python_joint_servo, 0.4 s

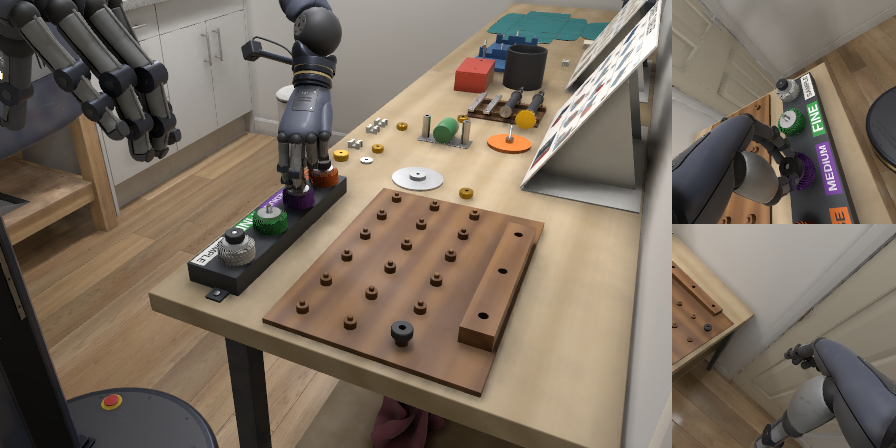R joints 97 70 -60 127 -97 97 -126, 438 -277 332, 0 0 -100, 100 0 0, 96, tips 15 -12 123, 21 106 124, 4 106 125, -13 107 122, -28 104 102. L joints 105 58 -124 116 116 -38 -46, 426 166 77, 0 0 -100, -10 100 0, 17, tips 15 -31 124, 24 -62 125, 6 -63 125, -10 -43 56, -22 -42 51. Torso joints 713. Base. Camera 703 -587 472, -24 83 -51, 96 27 -1
right.servo_j([1.687, 1.219, -1.045, 2.211, -1.697, 1.694, -2.205])
right.gripper.move(0.096)
right.move_thumb(0.015, -0.012, 0.123)
right.move_index(0.021, 0.106, 0.124)
right.move_middle(0.004, 0.106, 0.125)
right.move_ring(-0.013, 0.107, 0.122)
right.move_little(-0.028, 0.104, 0.102)
left.servo_j([1.835, 1.014, -2.169, 2.025, 2.023, -0.656, -0.810])
left.gripper.move(0.017)
left.move_thumb(0.015, -0.031, 0.124)
left.move_index(0.024, -0.062, 0.125)
left.move_middle(0.006, -0.063, 0.125)
left.move_ring(-0.010, -0.043, 0.056)
left.move_little(-0.022, -0.042, 0.051)
torso.move(0.713)
base.move(0.000, 0.000, 0.000)

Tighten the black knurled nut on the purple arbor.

right.servo_j([1.692, 1.219, -1.041, 2.205, -1.691, 1.699, -2.209])
left.servo_j([1.671, 0.813, -1.947, 1.736, 2.273, -1.225, -1.629])
left.gripper.move(0.002)
left.move_thumb(0.015, -0.056, 0.114)
left.move_index(0.022, -0.051, 0.121)
left.move_middle(0.006, -0.051, 0.120)
left.move_little(-0.021, -0.042, 0.051)
torso.move(0.711)
